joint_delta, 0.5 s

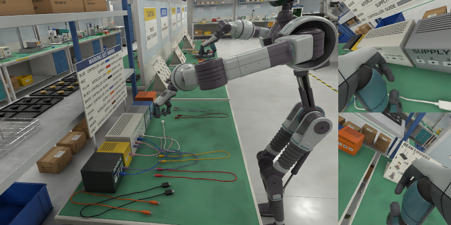R joints 135 106 -106 135 67 -73 41, 473 -496 311, 0 0 -100, 99 -17 0, 10, tips 24 37 133, 26 80 135, 9 54 93. L joints 100 30 -102 99 47 -94 120, 740 107 86, 0 2 -100, -69 -73 -1, 10, tips 24 -37 133, 26 -80 135, 9 -54 93. Torso joints 510. Base. Camera 501 1360 675, 14 -90 -40, -99 -13 -5

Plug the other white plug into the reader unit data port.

R501501502502501498500499t500500500i500500500m500500500 L481460458476420658367499t500500500i500500501m500500501 B500500500
